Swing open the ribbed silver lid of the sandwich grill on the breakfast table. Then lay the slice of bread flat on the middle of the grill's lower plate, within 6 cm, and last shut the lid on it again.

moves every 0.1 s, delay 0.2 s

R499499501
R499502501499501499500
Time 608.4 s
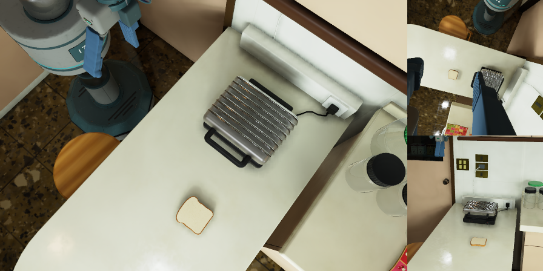C574 R465641339500600500563500578090e398593404

R499507501497503499500
R499517500494506498500
R501529499491509495500
R501539499489511492500
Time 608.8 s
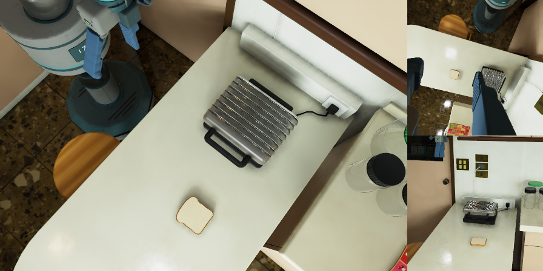C574 R465645339502600496566502575090e396592407

R502546498487512490500
R502550497486513488500
R503551497487512487500
R504550498489511485500
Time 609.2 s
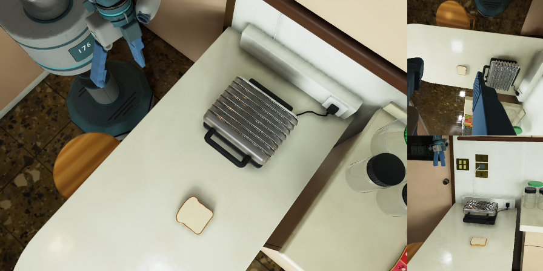C574 R466665337513596477579504561090e389588415

R505551497490510483500
R504551497492510482500
R505551498495509482500
R506551499497509481500
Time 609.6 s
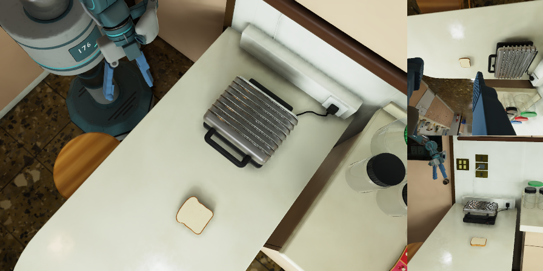C574 R468687335530587461587492548090e387587417

R507551498499508479462
R508550498502508478500
R508550497504508477500
R510550497507507476500
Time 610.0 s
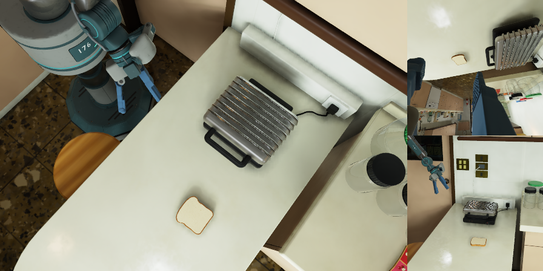C574 R472710334548575456587466537069e395591408

R511550497509507476500
R512548497510507475500
R513545497510506474500
R514542496511505474500
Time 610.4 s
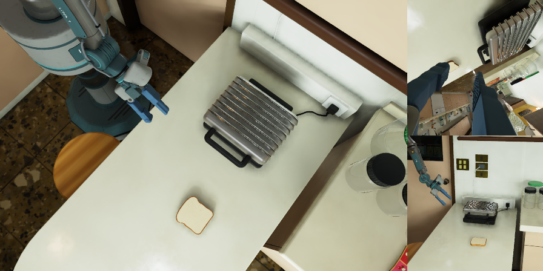C574 R477731332568560458572434522052e408605387

R516539495511504474500
R517535494510503473500
R519532494508501473500
R518527495506500474500
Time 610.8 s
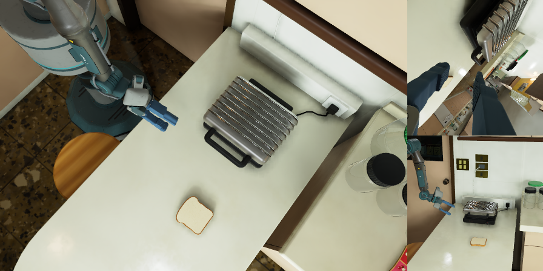C574 R484748330584537461542410506052e420631367

R517521495505499477500
R513513496503499483500
R508507498501499488500
R504503500
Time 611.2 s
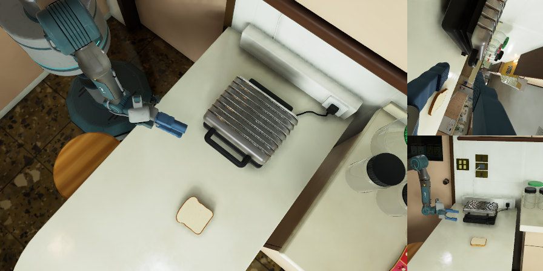C574 R492758327593511464511401498052e426657357

R502501500500500498500
hold
hold
hold
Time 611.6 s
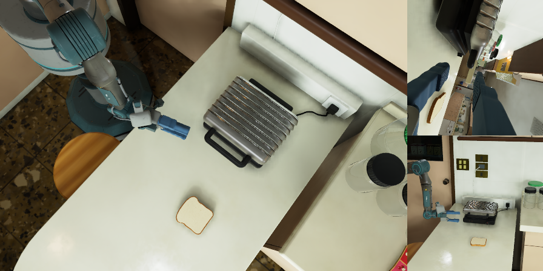C574 R493759327593506465506400498052e427661357

hold
hold
R499497502
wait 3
R507500500499500499500
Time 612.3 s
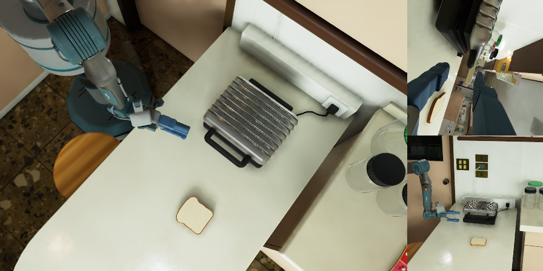C574 R493758327593506465506400498052e427661357

R515500498499500498500
R527501495499500497500
R535501492498500496500
R539501490498500495500
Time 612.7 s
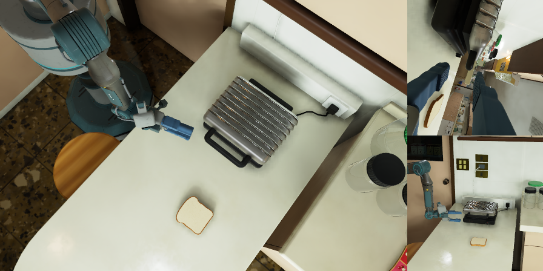C574 R499759326594503465503400499052e430664358

R536502489498500495500
R526503491498500496500
R516504495499501498465
R506502498
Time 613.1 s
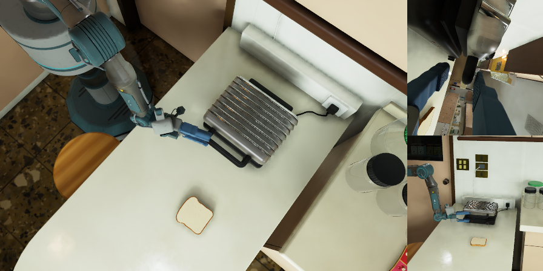C574 R515760321594495465496400502052e436673362

hold
R501501500
hold
hold
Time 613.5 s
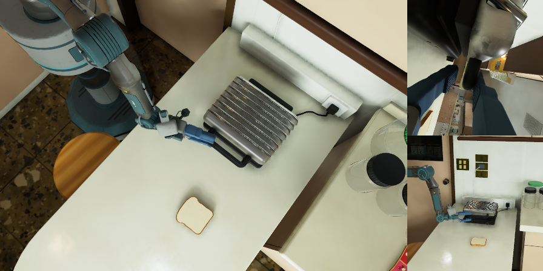C574 R516761321593495465495400502022e437674362

R501499501
R501493501497500501500
R502484502493499504500
R504465505488500507500
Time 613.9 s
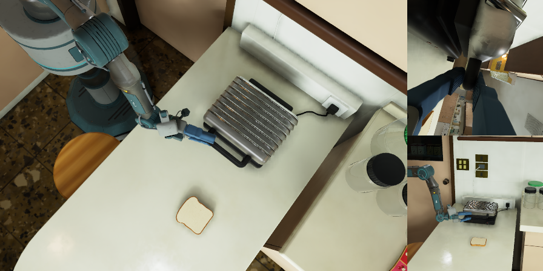C574 R516761321593496465497400502022e437672362

R508450509483500511500
R513440515479499514500
R518436520477498515508
R523436527475498515500
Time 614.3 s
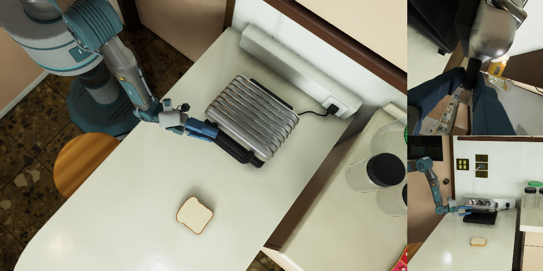C574 R518743324593505464513403522022e435651368

R527439532475497513500
R531444537475495512500
R535449541475493511500
R538455545475492511500
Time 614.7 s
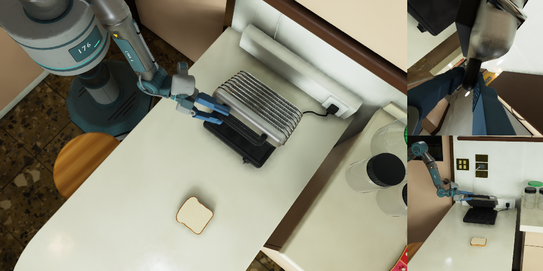C574 R528718336592513463532422553023e433626386

R541461549476491511509
R544469552477490511500
R545476554477490512500
R546484555477490514500
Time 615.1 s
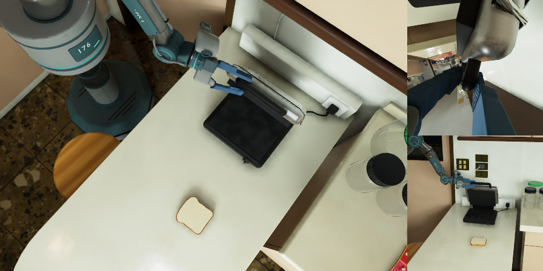C574 R543702356593517467537451579026e433615402

R545491554478491515500
R541498548481492514500
R535502541484493512500
R526504531487494509500
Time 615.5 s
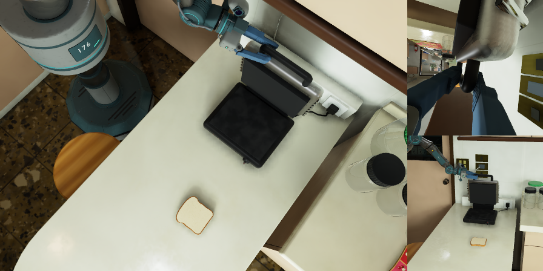C574 R561697378590528467538485591029e437614416

R519504522490495506500
R512503513494495504500
R509501508497495503523
R507501505498495502500
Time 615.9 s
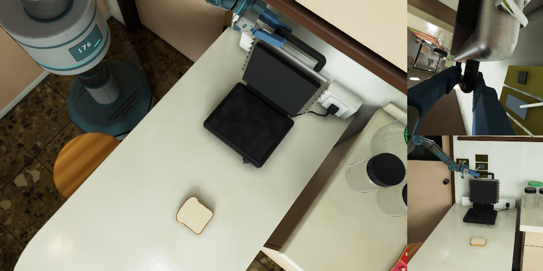C574 R570699389587533464537503593029e442617423

R506500505
R502498504500497500500
hold
hold
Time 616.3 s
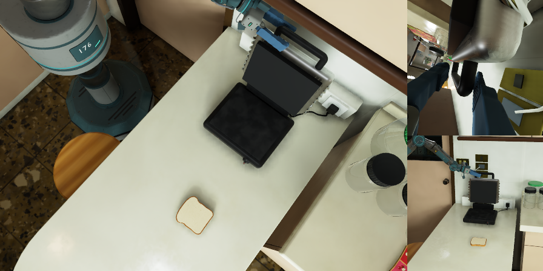C574 R572700391588534466534505594052e443618423

hold
hold
hold
hold
hold
